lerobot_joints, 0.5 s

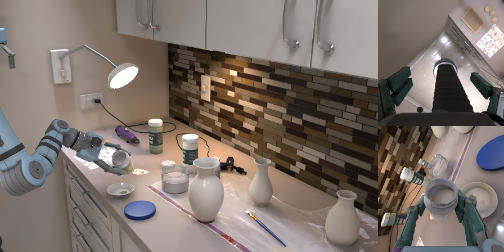R joints -8 28 115 -24 -83 -56, 364 -478 99, 42 -72 -56, -71 12 -69, 58. L joints 99 -14 16 2 -115 15, 538 85 367, 0 0 -100, 0 -100 0, 120. Torso joints 494. Camera -746 -947 617, 93 20 -31, 21 -98 0
{"right_j1.pos": -7.8, "right_j2.pos": 27.6, "right_j3.pos": 115.3, "right_j4.pos": -24.4, "right_j5.pos": -83.5, "right_j6.pos": -56.3, "right_grip.pos": 48, "left_j1.pos": 98.7, "left_j2.pos": -13.9, "left_j3.pos": 16.3, "left_j4.pos": 2.3, "left_j5.pos": -114.9, "left_j6.pos": 14.7, "left_grip.pos": 100, "t1.pos": 493.6}

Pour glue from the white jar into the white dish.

{"right_j1.pos": -7.5, "right_j2.pos": 27.3, "right_j3.pos": 115.3, "right_j4.pos": -24.5, "right_j5.pos": -84.1, "right_j6.pos": -56.4, "right_grip.pos": 44, "left_j1.pos": 98.5, "left_j2.pos": -13.9, "left_j3.pos": 16.8, "left_j4.pos": 2.3, "left_j5.pos": -115.2, "left_j6.pos": 14.7, "left_grip.pos": 100, "t1.pos": 493.6}
